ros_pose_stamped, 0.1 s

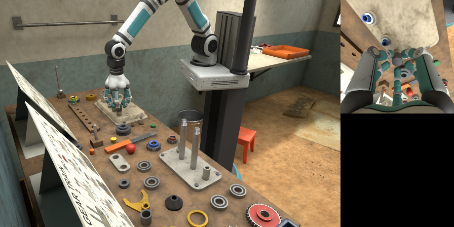R 543 196 87, 0 0 -100, -44 90 0, 37, tips 0 -27 147, 25 -8 147, 16 21 146, -15 22 147, -25 -8 146. Base. Camera 588 1258 572, -24 -86 -45, -97 25 4
pose: {position: {x: 0.5433, y: 0.1956, z: 0.0871}, orientation: {x: 0.224, y: -0.975, z: 0.001, w: 0.002}}
gripper: {position: 0.0370}
thumb: {thumb_x: 0.0000, thumb_y: -0.0266, thumb_z: 0.1468}
index: {index_x: 0.0250, index_y: -0.0080, index_z: 0.1466}
middle: {middle_x: 0.0157, middle_y: 0.0214, middle_z: 0.1464}
ring: {ring_x: -0.0153, ring_y: 0.0217, ring_z: 0.1465}
little: {little_x: -0.0249, little_y: -0.0081, little_z: 0.1463}
base: {forward: 0.0000, left: 0.0000, turn_left: 0.000}

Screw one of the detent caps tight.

pose: {position: {x: 0.5436, y: 0.1957, z: 0.0831}, orientation: {x: 0.295, y: -0.955, z: -0.002, w: 0.000}}
gripper: {position: 0.0256}
thumb: {thumb_x: 0.0000, thumb_y: -0.0186, thumb_z: 0.1468}
index: {index_x: 0.0180, index_y: -0.0060, index_z: 0.1466}
middle: {middle_x: 0.0117, middle_y: 0.0154, middle_z: 0.1464}
ring: {ring_x: -0.0113, ring_y: 0.0157, ring_z: 0.1465}
little: {little_x: -0.0189, little_y: -0.0061, little_z: 0.1463}
